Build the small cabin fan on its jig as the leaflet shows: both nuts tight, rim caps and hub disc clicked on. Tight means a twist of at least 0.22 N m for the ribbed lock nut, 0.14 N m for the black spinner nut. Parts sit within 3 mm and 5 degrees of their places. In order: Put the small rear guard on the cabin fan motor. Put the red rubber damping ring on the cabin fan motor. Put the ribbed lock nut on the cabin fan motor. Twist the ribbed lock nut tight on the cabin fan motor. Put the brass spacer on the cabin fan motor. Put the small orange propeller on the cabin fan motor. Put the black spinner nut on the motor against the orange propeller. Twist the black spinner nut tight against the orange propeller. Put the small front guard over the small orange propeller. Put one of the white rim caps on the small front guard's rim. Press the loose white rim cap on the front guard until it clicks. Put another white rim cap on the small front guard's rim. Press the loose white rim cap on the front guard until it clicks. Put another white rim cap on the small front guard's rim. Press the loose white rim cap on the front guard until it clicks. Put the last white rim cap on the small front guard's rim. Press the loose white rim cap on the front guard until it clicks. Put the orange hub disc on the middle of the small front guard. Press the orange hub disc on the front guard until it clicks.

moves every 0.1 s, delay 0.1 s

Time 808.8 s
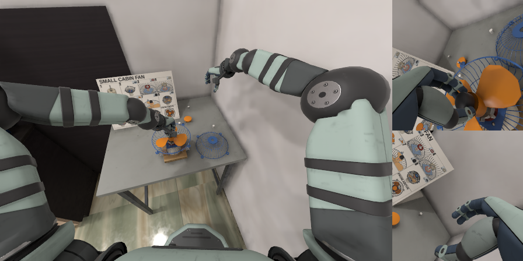C549 R518579391491598520454478586048t513508605i520569605m505569605r491534555e555529292 L470613348500600501465501406020t514479604i521446605m505446605r491464547e419528287

L501501499500558500500
L501501499499559500500
L502501498499560501500
L502501498500560501500
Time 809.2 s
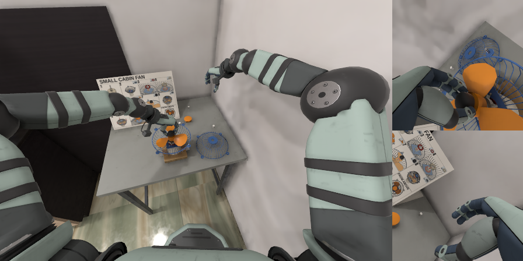C549 R519579391491598520454478586048t513508605i520569605m505569605r491534555e555529292 L470613348501600501407501464020t514479604i521446605m505446605r491464547e410535287

L502501498500560500500
L502501498499560501500
L502501497499559501500t498489498i499505499m500504499
L502501497499550501500t499495499i499502499m500502499
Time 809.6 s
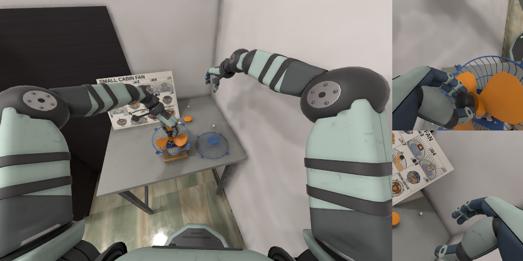C549 R519579391491598520454478586048t513508605i520569605m505569605r491534555e555529292 L470613348501600501412500548020t514479604i521446605m505446605r491464547e424539297

L502501497499539501500t500500499i500499500m500499500
L502501497499523501500t500500499
Lt499500500i500499500m500498500
Lt499500500i500499500m500498500
